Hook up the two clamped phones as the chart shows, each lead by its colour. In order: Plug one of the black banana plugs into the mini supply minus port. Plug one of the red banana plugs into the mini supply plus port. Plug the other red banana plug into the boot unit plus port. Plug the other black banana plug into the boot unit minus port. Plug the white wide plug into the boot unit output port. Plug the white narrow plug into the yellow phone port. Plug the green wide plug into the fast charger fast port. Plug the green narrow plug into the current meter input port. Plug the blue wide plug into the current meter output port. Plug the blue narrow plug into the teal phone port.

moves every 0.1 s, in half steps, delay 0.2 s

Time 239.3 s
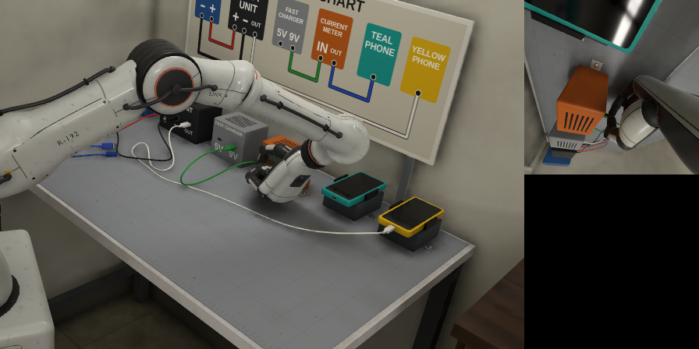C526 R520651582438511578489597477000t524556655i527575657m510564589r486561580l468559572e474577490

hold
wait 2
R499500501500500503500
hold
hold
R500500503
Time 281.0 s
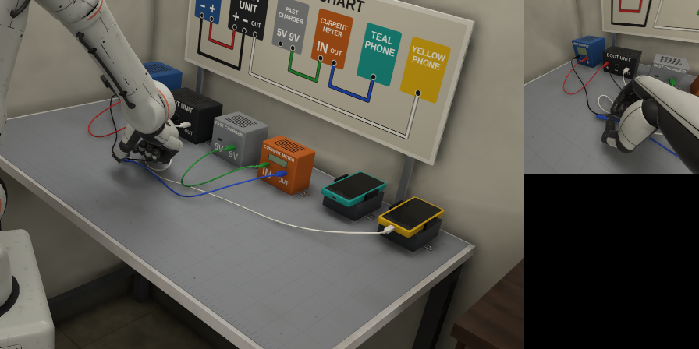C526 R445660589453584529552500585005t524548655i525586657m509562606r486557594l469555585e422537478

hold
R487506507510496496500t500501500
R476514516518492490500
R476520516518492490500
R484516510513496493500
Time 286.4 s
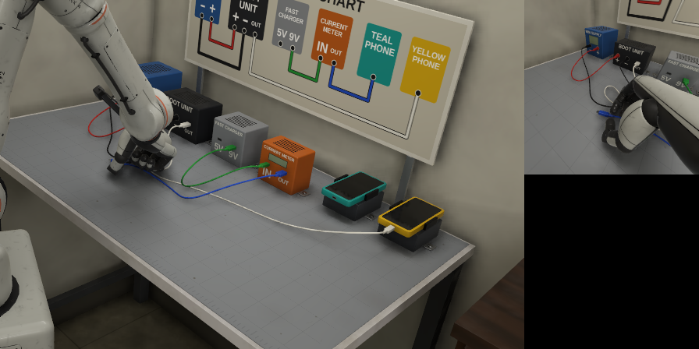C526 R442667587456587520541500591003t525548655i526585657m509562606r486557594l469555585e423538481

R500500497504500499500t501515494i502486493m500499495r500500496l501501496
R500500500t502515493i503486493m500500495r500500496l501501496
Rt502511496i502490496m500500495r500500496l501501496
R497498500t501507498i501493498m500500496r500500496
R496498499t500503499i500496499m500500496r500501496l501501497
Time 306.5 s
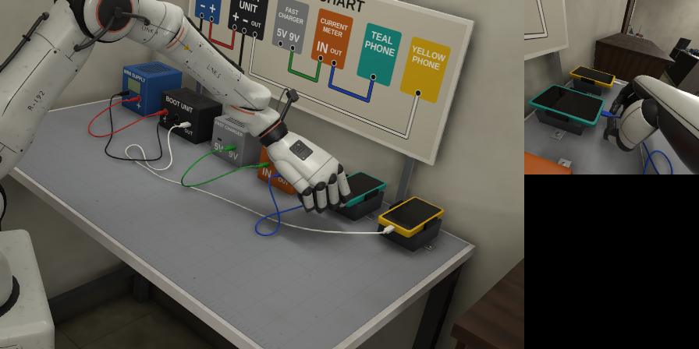C526 R560657551537590522571488430000t524554654i527580656m509562596r486558586l470557577e446553494

R504498504m500501496r499501497l500501497
R504498504
Rt504516492m500502498r500502498l500501499
hold
hold
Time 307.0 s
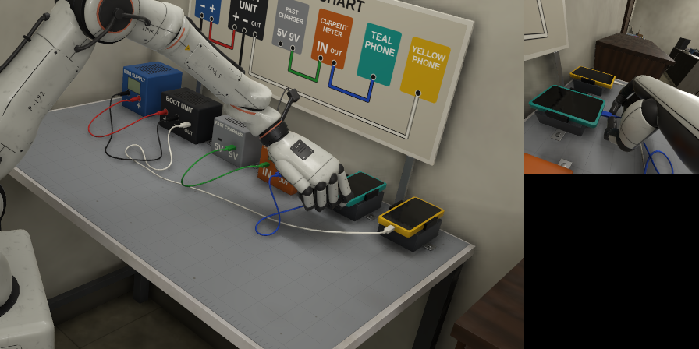C526 R560657551537590522571488430000t523554653i527580656m509563590r486559581l469559573e447553494

hold
hold
R503496506
R501496507
hold
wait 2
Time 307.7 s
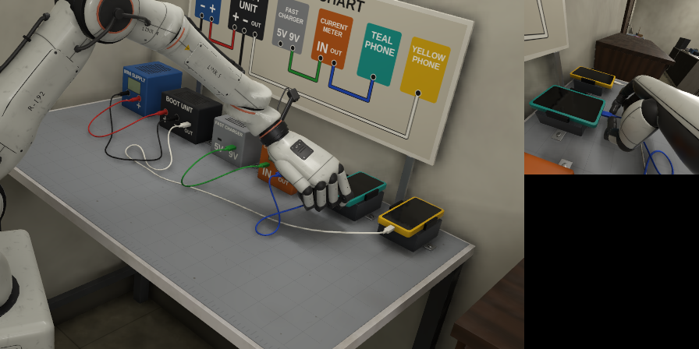C526 R560657552537590522570488430000t523554653i527580656m509564589r485561579l469559572e447553494

hold
Rt505516492r499501499
hold
hold
R501498504
R500498500
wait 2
Rt504512495i502488494
Rt501504498i500496498
Rt500499500i499500500
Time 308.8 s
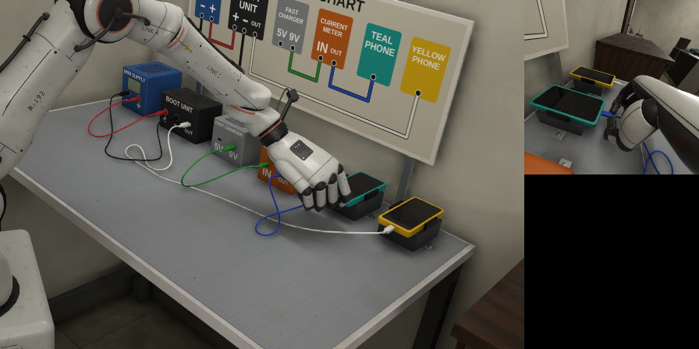C526 R560657551537590522571488430000t524554654i527580656m509564589r485561579l469559572e446553494

Rt500499500i500501500
Rt500499500i500501500
Rt501498499i501502499
Rt501495500i500505499m500499502r500499502l500499502
Rt501494501i499505500m500499508r501496504l500500504
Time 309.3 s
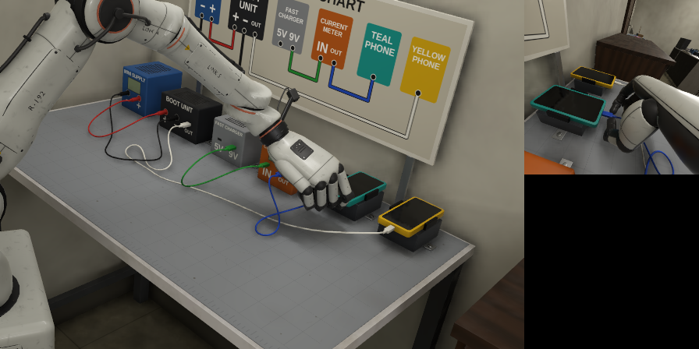C526 R560657552537590522571488430001t523551654i526583657m509564589r485561579l469559572e447553494

Rt500497501m500498510r500498508l501497507
Rm499499510r500499506l502496506
Rm499500507r500500504l501498506
Rm500500503r500500503l501499504
Rm500500503r500500503
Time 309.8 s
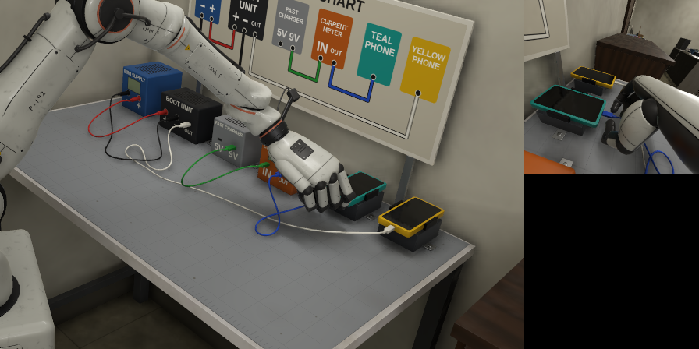C526 R560657552537590522571488430007t524546655i525588656m509562603r486557588l470555581e447553494

R496492493r500500503l501500502
R493486487r500500503
R490476484r500500503l500500501
R486468483
R482460479
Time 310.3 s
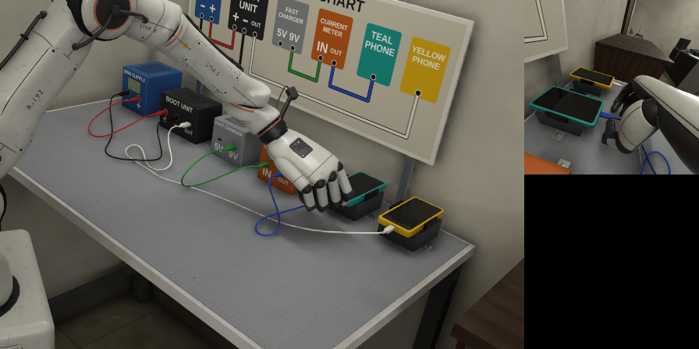C526 R559654550537590522571488430007t524546655i525588656m509561605r486557593l470555585e445551492

R480458475
R484466479
R487478484
R493488490
hold
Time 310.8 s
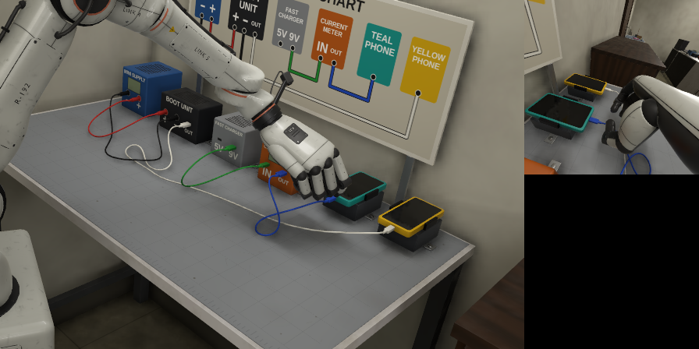C526 R554646545537590522571488431007t524546655i525588656m509561605r486557594l470555585e439545486

hold
hold
hold
R479476473t500493500i499505500
R459454451t500488500i498511500
R449442441t498484506i497515506
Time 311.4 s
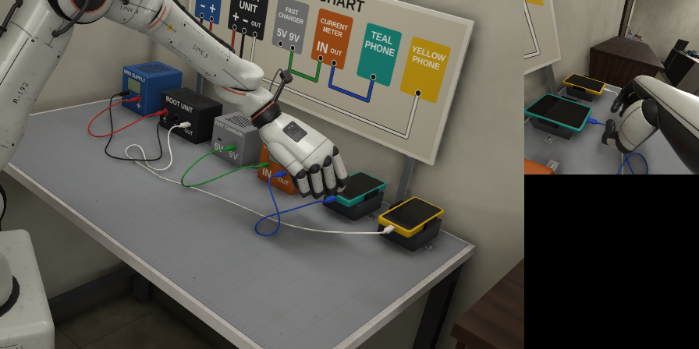C526 R554645544537590522571488431007t524546655i525589656m509561605r486557594l470555585e437543484

R449448441t494487511i497510509
R452450441t495492509i498506507
R453448442t499497504i499503504
R452448441
R453452445i500501501
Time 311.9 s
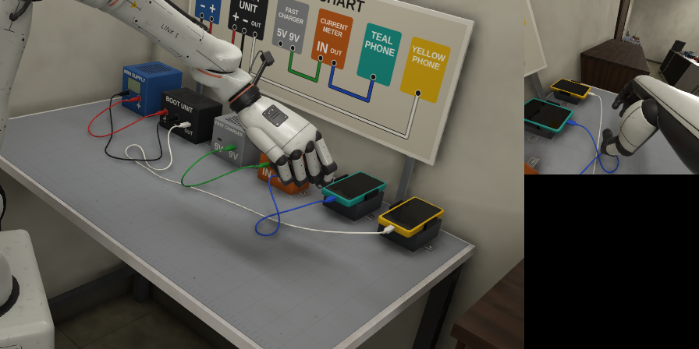C526 R542632531538590522571487431035t519527665i522605665m509562605r486557594l470555585e424535471

R472470466t501499500
R491488489
R499500499
hold
hold
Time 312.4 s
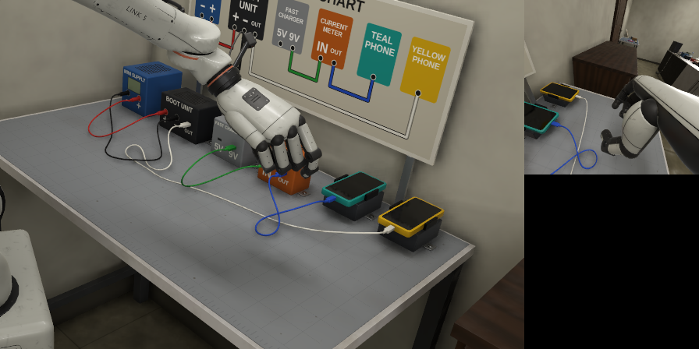C526 R533622520537590522571488431037t521526665i521607667m509562605r486557594l470555585e413532459

hold
hold
hold
hold
hold
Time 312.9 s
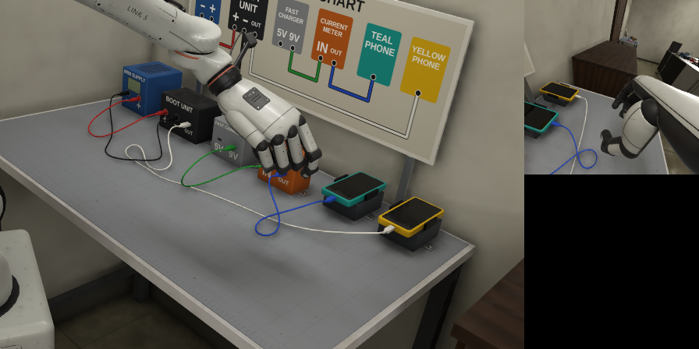C526 R533622520537590522571488430037t521526665i521607667m509562605r486557594l470555585e413532460

hold
hold
hold
hold
hold
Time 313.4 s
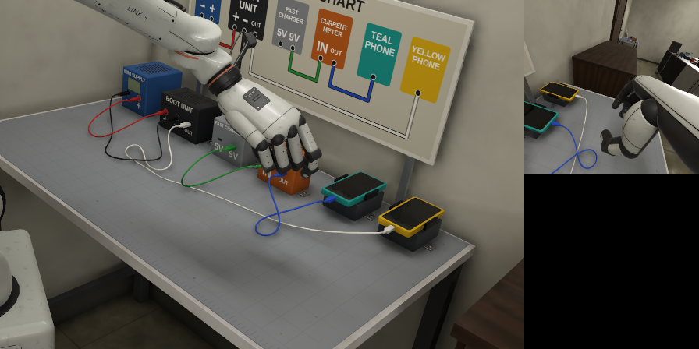C526 R533622520537590522571488430037t521526665i521607667m509562605r486557594l470555585e413532460

done
